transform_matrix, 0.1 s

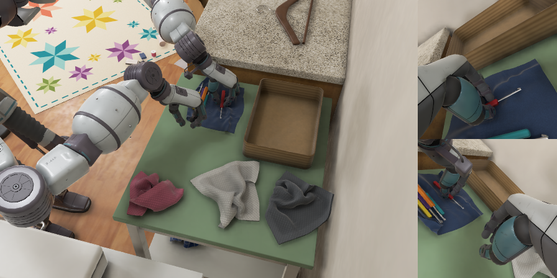R 718 16 106, 1 0 -100, 93 37 1, 13, tips 22 41 153, 30 75 154, 6 75 154. L 794 219 21, -1 0 -100, -99 -17 1, 9, tips 21 -42 154, 30 -70 155, 5 -72 155. Camera 1004 -855 1079, -16 63 -76, 97 23 -1
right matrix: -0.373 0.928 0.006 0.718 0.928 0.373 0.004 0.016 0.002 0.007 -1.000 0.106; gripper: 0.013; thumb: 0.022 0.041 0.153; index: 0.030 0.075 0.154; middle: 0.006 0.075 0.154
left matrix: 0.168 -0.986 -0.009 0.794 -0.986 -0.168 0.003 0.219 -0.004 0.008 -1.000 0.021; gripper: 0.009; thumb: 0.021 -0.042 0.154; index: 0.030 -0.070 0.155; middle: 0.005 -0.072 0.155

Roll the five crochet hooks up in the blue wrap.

right matrix: -0.373 0.928 0.006 0.718 0.928 0.373 0.004 0.017 0.002 0.007 -1.000 0.106; thumb: 0.022 0.042 0.153; index: 0.029 0.075 0.154; middle: 0.006 0.074 0.154
left matrix: 0.168 -0.986 -0.009 0.794 -0.986 -0.168 0.003 0.218 -0.004 0.008 -1.000 0.025; gripper: 0.000; thumb: 0.022 -0.050 0.152; index: 0.030 -0.065 0.153; middle: 0.005 -0.069 0.154
